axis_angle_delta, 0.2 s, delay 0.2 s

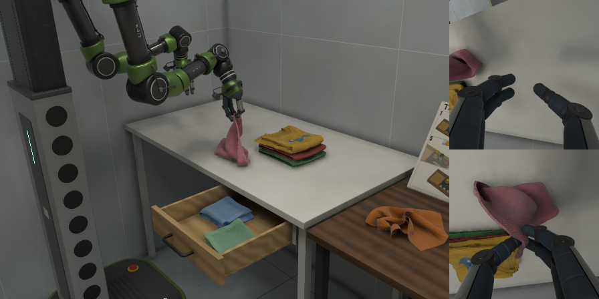R 516 -170 938, 14 9 -99, -5 99 9, 0, tips 0 -6 146, 12 5 147, -12 5 147. L 543 179 969, -1 -27 -96, 31 91 -26, 27, tips 0 22 146, 12 -21 147, -12 -21 147. Base. Camera -500 -1423 1479, 56 73 -38, 78 -62 -5

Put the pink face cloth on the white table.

right position: 0.8 3.0 6.0; rotation: -0.15 0.01 0.99 19.3; thumb: 0.0 2.5 -1.4; index: 0.0 -1.9 -1.0; middle: 0.0 -2.1 -1.1
left position: -0.5 0.9 0.2; rotation: -1.00 0.09 0.04 0.5; gripper: 2.7; thumb: 0.0 0.0 0.0; index: 0.0 0.0 0.0; middle: 0.0 0.0 0.0
base: 0.0 0.0 0.0
